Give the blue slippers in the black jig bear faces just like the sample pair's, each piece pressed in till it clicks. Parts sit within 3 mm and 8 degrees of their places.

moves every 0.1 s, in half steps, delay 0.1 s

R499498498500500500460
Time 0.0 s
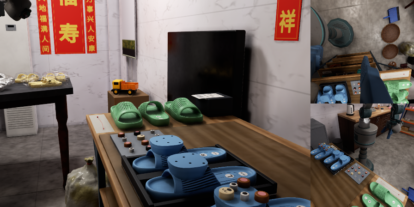C513 R395517448500600500512500599090e393390376

R507500502502502499460
R520502504504504499460
R542508512506506500460
R565516521507508499468
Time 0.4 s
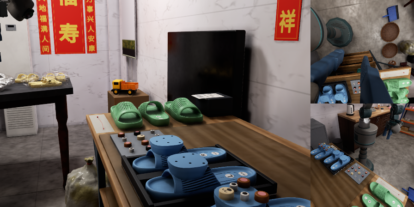C513 R397518449500600501514499599042e393390376

R586522529509510498500
R595526534509510498500
R601528535509510498500
R601530535510510497500
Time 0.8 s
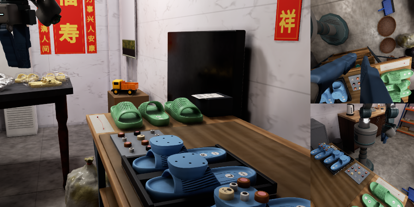C513 R415523455501600506520494598017e400393381

R601532535510510497500
R600532533510508497500
R598534535509508495500
R598536535509510495500
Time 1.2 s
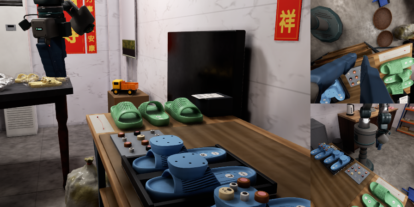C513 R436530463502599513526487596017e410399389

R596538536509510495500
R598540535510510497500
R595542534509510495500
R595544534509510495500
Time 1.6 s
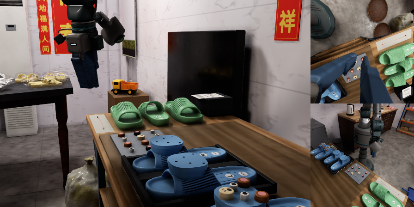C513 R457539470505598518533481593017e421407396

R592546534509510495500
R594548533510510494500
R591550533510510494500
R588554532509510495500
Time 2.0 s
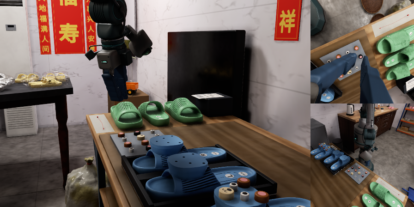C513 R477549477510597523539475589017e432419403

R581556530509510495500
R573556527509510495500
R557550520509510495500
R541542515509508495500
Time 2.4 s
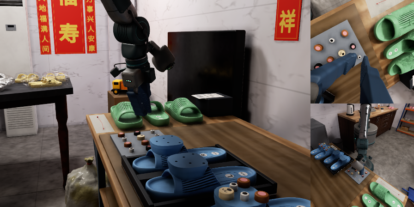C513 R494562483513595527544470584017e442433408

R523532509508506494500
R511522507506506495500
R503514503
R500506500502502499500
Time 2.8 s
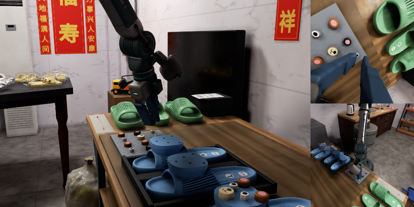C513 R499569485518594531547465581017e446440410

hold
hold
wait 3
R496494498
hold
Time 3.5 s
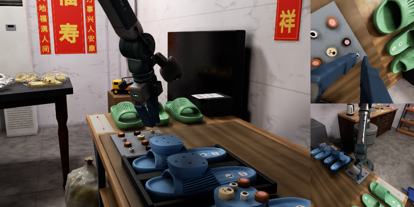C513 R499569485518593531547464580017e446441410

hold
R497496497
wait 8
R502508499
R504518499
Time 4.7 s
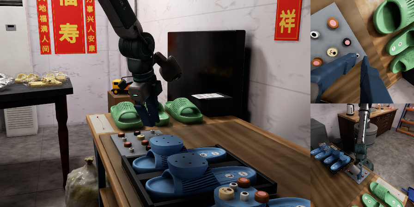C513 R499569485518593531547464581017e446441410

R504524499
R502522499
R499518498
R497514497
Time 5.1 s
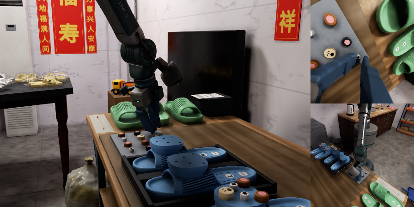C513 R500574485518593531547464581017e447445411

R499508498
R499504498502500499496
R497502497
R496504495
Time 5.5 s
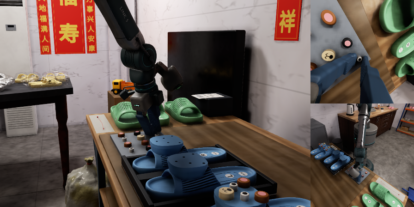C513 R500576485518593531547464580015e448446412

hold
hold
hold
hold
R499498498500500500497
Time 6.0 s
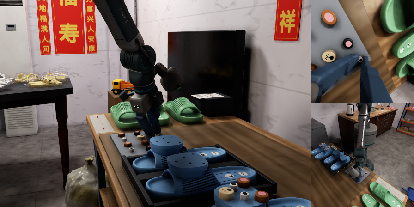C513 R500577484518593531547464580012e448447412

hold
hold
R499498498500500500497
hold
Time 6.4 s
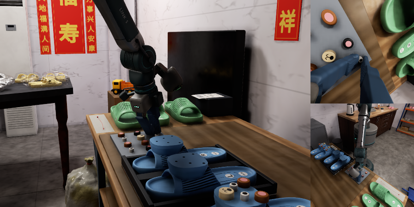C513 R500577484518593531547464580011e448447412

hold
R499486498
R499468496
R502444480
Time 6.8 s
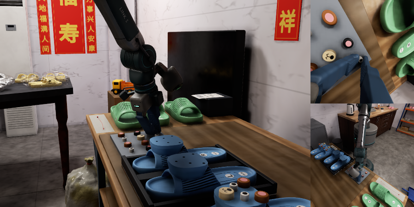C513 R500576484518593531547464580010e448446412

R505430459502500499500
R511430430
R516440408
R518452395500500500500
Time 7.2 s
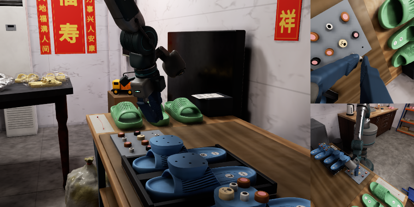C513 R501563474519593532547463580010e447434405

R518460392
R520470388500500500500
R522474387
R520478385500500500500
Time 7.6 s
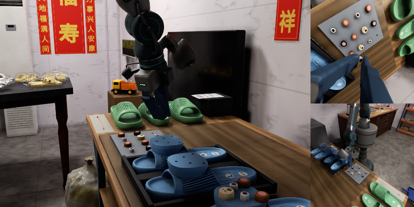C513 R506556452519593533547462580010e449422392

R518480385
R518486382
R519488384502500499500
R519490384
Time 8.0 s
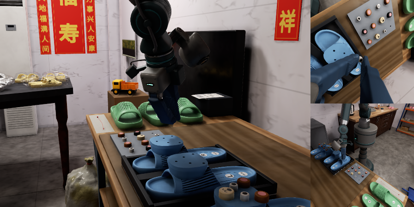C513 R510552429519592533547462579010e452414379

R518492385
R517494394
R514498406
R512502424
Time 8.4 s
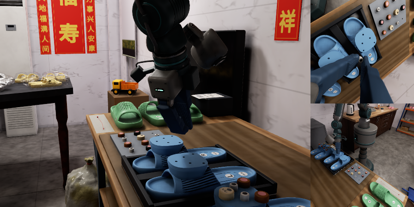C513 R515550406520592534547460579010e455410365

R507504441
R503506461502500499500
R500506476
R500506487
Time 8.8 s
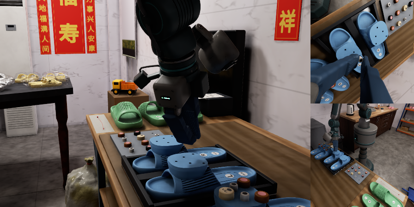C513 R517552395520591535547460579010e458409358

hold
R497500497
hold
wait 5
R493510501
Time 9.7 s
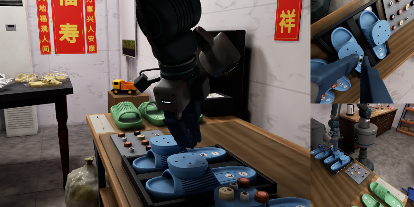C513 R517553394520592535547460579010e459410357

R487522500
R487524500
R492516499
R496512498
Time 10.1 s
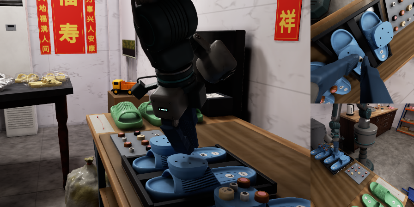C513 R515556395520592535547460579010e460412359

R496510498
R499510498
R499508498
R497504497
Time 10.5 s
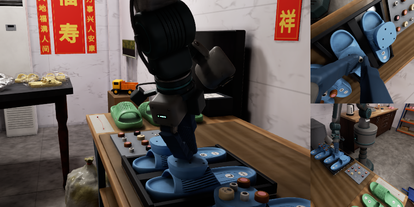C513 R515559395520592535547460579010e462414359

R497500497
hold
hold
R497514500
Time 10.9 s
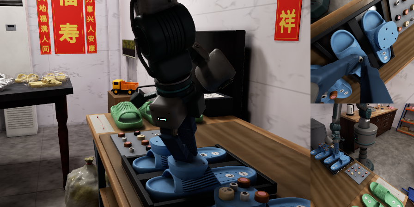C513 R515560395520591535547460579010e463414359

R497528500
R499528498
R499528498498500501500
hold
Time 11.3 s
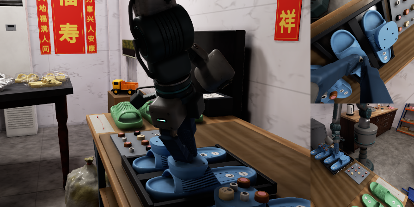C513 R515560395521591535546459579010e463415360

hold
R497512500
R499498498
R499494498
R499494498500500500504
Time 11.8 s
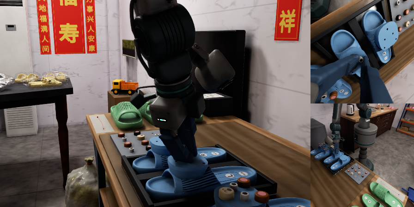C513 R515560395520592535547460579010e463415360

hold
hold
hold
hold
